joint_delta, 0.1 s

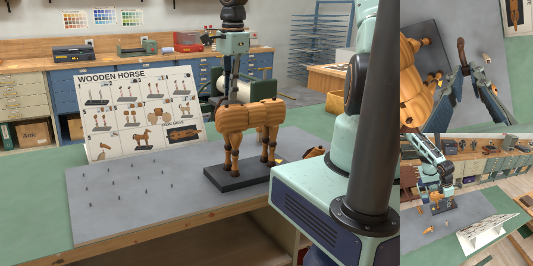R joints 41 36 59 99 -33 64 117, 521 15 223, 1 1 -100, 100 0 1, 15. Torso joints 431. Base. Camera -340 495 479, 85 -37 -37, -41 -91 -2

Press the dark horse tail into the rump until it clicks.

R539435555528558529497491 B500500500
